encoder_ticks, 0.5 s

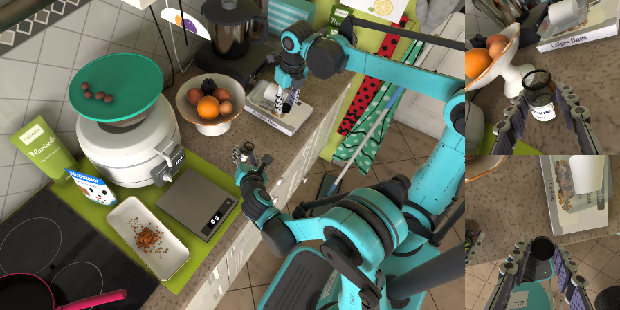R joints 11 10 104 0 90 -164, 500 -269 1076, 0 0 -100, -45 -89 0, 34. L joints -17 24 158 49 38 98, 540 -100 975, 62 -67 -41, -78 -47 -40, 40. Torso joints 115. Camera 225 377 1848, 33 -43 -84, -81 -59 -2
2171,2156,3228,2046,3072,179,34,1857,2322,3848,2603,2484,3168,40,115

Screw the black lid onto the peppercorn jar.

2161,2162,3273,2046,3073,165,25,1767,2443,3794,2752,2660,3252,31,115
